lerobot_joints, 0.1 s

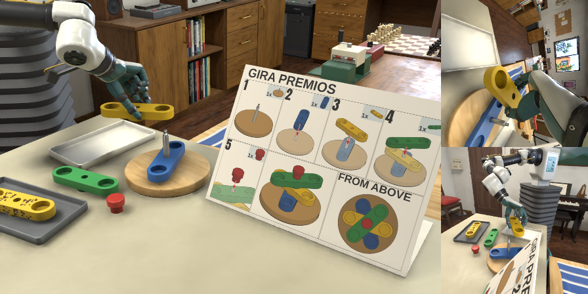R joints -7 77 93 114 -51 -101, 439 -484 147, 50 -10 -86, 20 98 0, 44, tips 15 17 124, 24 77 126, 6 76 125, -10 43 56, -22 42 50. Torso joints 378. Base. Camera 531 -1498 544, 8 89 -44, 100 -10 0
{"j1.pos": -7.0, "j2.pos": 76.6, "j3.pos": 93.5, "j4.pos": 113.6, "j5.pos": -50.7, "j6.pos": -101.2, "grip.pos": 46, "thumb_x.pos": 15.3, "thumb_y.pos": 17.1, "thumb_z.pos": 124.5, "index_x.pos": 23.7, "index_y.pos": 76.6, "index_z.pos": 125.5, "middle_x.pos": 6.4, "middle_y.pos": 76.4, "middle_z.pos": 125.4, "ring_x.pos": -10.4, "ring_y.pos": 43.2, "ring_z.pos": 55.6, "little_x.pos": -22.0, "little_y.pos": 41.6, "little_z.pos": 50.4, "t1.pos": 377.6, "forward.pos": 0.0, "left.pos": 0.0, "turn_left.pos": 0.0}

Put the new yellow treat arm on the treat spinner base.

{"j1.pos": -3.1, "j2.pos": 73.9, "j3.pos": 93.2, "j4.pos": 102.9, "j5.pos": -48.7, "j6.pos": -87.7, "grip.pos": 31, "thumb_x.pos": 16.3, "thumb_y.pos": 40.8, "thumb_z.pos": 119.4, "index_x.pos": 22.6, "index_y.pos": 64.3, "index_z.pos": 123.6, "middle_x.pos": 6.0, "middle_y.pos": 63.1, "middle_z.pos": 122.0, "ring_x.pos": -10.7, "ring_y.pos": 43.5, "ring_z.pos": 55.4, "little_x.pos": -21.3, "little_y.pos": 40.7, "little_z.pos": 51.2, "t1.pos": 377.6, "forward.pos": 0.0, "left.pos": 0.0, "turn_left.pos": 0.0}
